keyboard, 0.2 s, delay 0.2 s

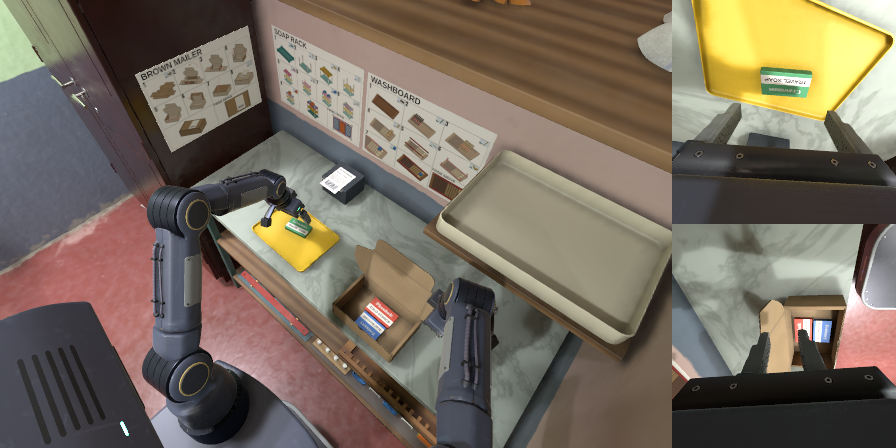R 241 818 352, 1 96 29, -69 22 -69, 34. L -139 936 750, 18 94 29, -86 0 51, 104. Base. Camera 1845, 0 80 60, 100 0 0

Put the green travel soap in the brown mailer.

L> d3 f27 w5
